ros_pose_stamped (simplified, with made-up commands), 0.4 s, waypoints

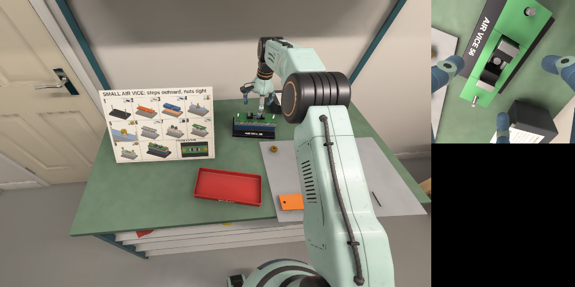R 674 -40 136, -1 -1 -100, 99 -16 -1, 97, tips 0 -57 146, 49 28 147, -49 28 147. Base. Head -5 52. Camera 44 204 700, 61 -5 -79, -9 -100 0
pose: {position: {x: 0.6737, y: -0.0398, z: 0.1359}, orientation: {x: -0.761, y: -0.648, z: 0.007, w: 0.003}}
gripper: {position: 0.0968}
thumb: {thumb_x: 0.0000, thumb_y: -0.0565, thumb_z: 0.1463}
index: {index_x: 0.0490, index_y: 0.0282, index_z: 0.1468}
middle: {middle_x: -0.0487, middle_y: 0.0278, middle_z: 0.1469}
base: {forward: 0.0000, left: 0.0000, turn_left: 0.000}
head: {pan: -0.089, tilt: 0.908}

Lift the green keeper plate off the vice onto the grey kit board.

pose: {position: {x: 0.6760, y: -0.0370, z: 0.1357}, orientation: {x: -0.761, y: -0.649, z: 0.002, w: 0.002}}
gripper: {position: 0.0974}
thumb: {thumb_x: 0.0000, thumb_y: -0.0567, thumb_z: 0.1463}
index: {index_x: 0.0492, index_y: 0.0284, index_z: 0.1468}
middle: {middle_x: -0.0493, middle_y: 0.0284, middle_z: 0.1465}
base: {forward: 0.0001, left: -0.0003, turn_left: -0.001}
